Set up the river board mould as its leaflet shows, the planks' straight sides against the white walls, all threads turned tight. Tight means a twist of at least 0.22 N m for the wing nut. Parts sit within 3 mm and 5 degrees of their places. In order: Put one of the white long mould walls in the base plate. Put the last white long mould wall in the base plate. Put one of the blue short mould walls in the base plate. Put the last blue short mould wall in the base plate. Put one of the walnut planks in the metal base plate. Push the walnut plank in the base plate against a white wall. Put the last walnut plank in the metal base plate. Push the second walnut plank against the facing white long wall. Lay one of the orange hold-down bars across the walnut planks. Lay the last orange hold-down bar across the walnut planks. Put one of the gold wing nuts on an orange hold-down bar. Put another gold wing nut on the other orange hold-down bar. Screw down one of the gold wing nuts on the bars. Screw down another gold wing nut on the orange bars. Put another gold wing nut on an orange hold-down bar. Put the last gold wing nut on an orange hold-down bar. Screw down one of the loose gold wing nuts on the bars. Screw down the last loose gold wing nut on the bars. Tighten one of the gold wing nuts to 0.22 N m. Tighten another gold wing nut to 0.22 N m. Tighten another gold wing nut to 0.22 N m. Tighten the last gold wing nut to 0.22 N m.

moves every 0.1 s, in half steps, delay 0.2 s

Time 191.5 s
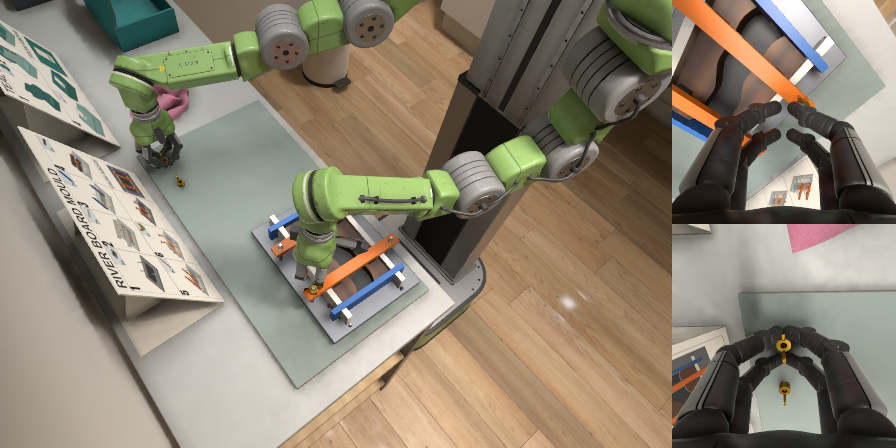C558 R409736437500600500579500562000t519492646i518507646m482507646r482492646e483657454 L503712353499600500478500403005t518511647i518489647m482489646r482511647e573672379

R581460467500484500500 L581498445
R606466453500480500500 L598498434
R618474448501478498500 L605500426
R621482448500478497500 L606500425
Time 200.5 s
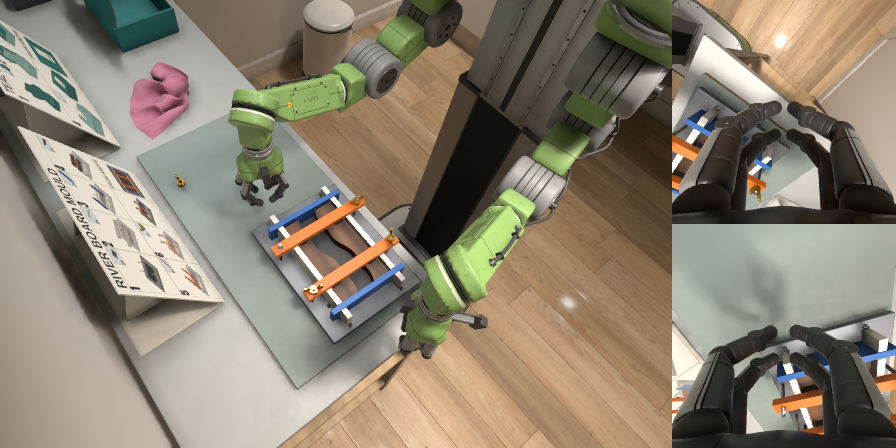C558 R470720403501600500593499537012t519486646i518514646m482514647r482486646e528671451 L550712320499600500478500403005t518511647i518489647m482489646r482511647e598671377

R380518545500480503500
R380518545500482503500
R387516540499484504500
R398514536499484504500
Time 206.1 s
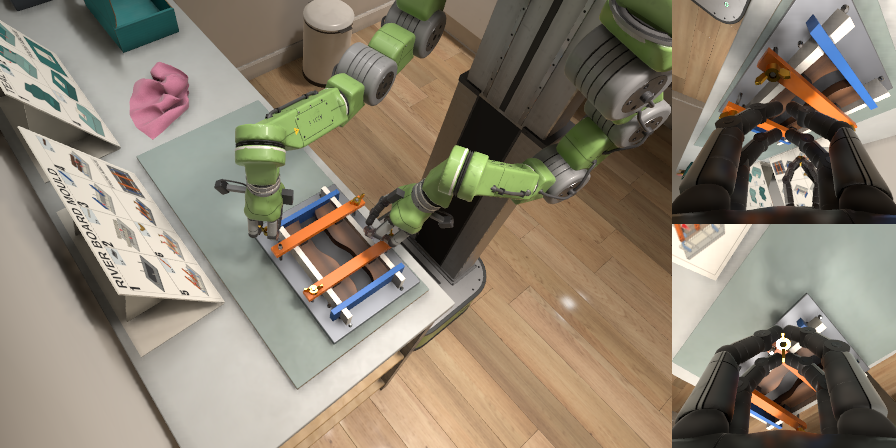C558 R480711374499600500507500600000t519492646i518507646m482506646r482492646e526661435 L534709376457590509478500402002t518509646i518491646m482491647r482509647e624686399

hold
R500500503
hold
hold
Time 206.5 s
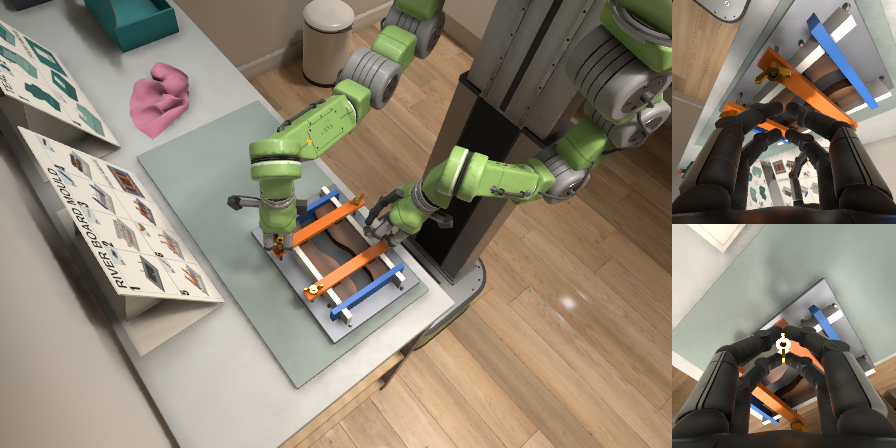C558 R485713370500600501500499600000t519492646i518507646m482506646r482492646e527662434 L534709376457590510478500403002t518509646i518491646m482491647r482509647e624686399

hold
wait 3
R499500502
hold
Re505464504
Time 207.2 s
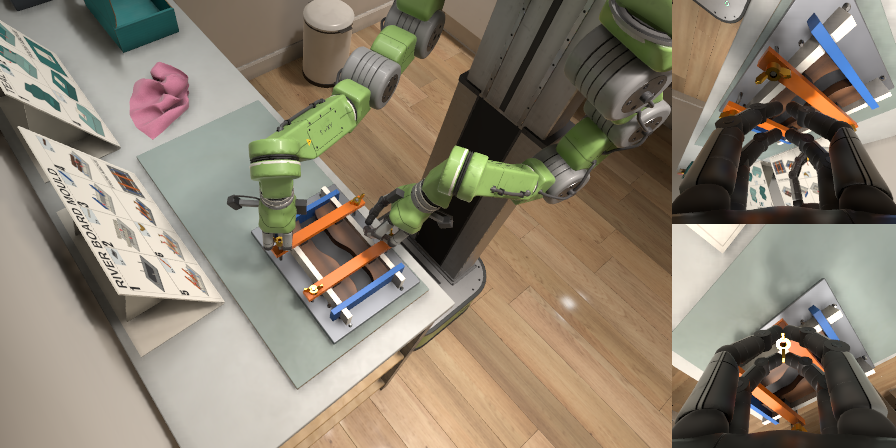C558 R484713370500600500500500600000t519492646i518507646m482506646r482492646e527662434 L534709376457590510478500403002t518509646i518491646m482491647r482509647e624686399

hold
R503498503
hold
R503500500
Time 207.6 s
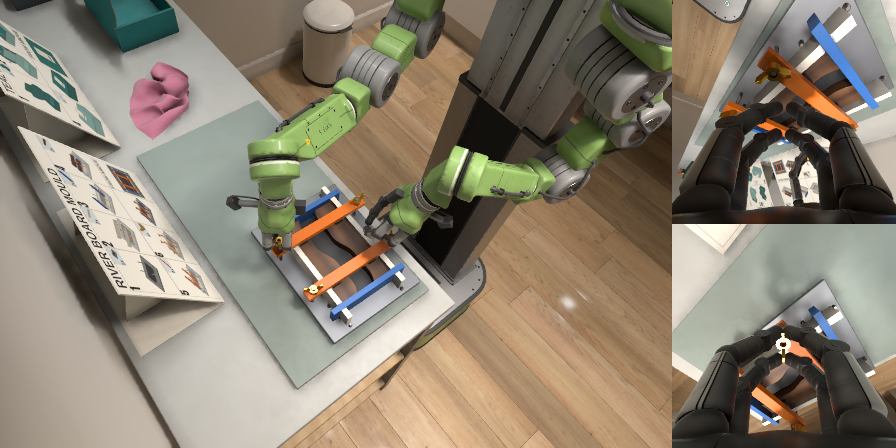C558 R484714370500600501500499600000t519492646i518507646m482506646r482492646e527661434 L534709376457590510478500403002t518509646i518491646m482491647r482509647e624686399

R503502500
R503504500
R502508501499502502500
R502508501499514502500
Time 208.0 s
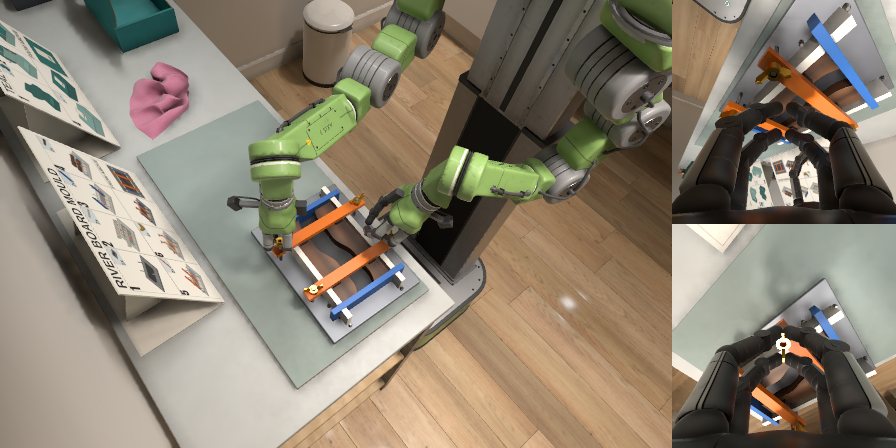C558 R484714370500600500500500600000t519492646i518507646m482506646r482492646e527661434 L534709376457590510478500403002t518509646i518491646m482491647r482509647e624686399

R503506503500530500500
R502506501500538500500
R502508501500536500500
R500508503500522500500
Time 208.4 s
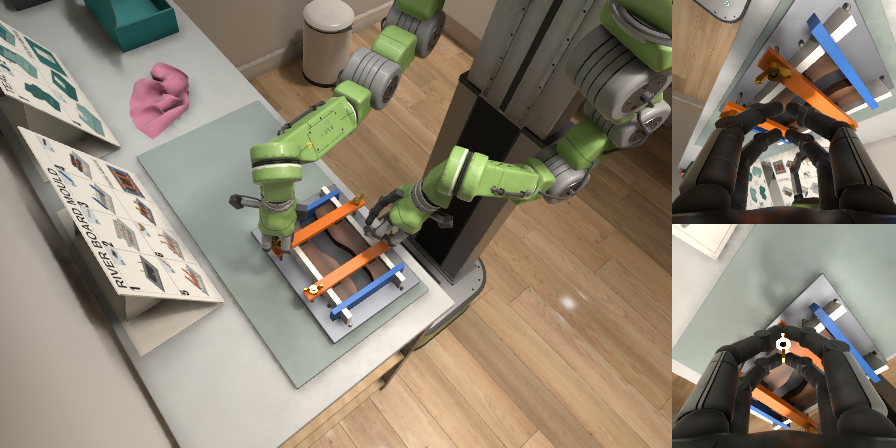C558 R485716370500600500514500599000t519492646i518507646m482506646r482492646e527662434 L534709376457590510478500403002t518509646i518491646m482491647r482509647e624686399

R500506503
hold
Ri500485492m500484492
hold
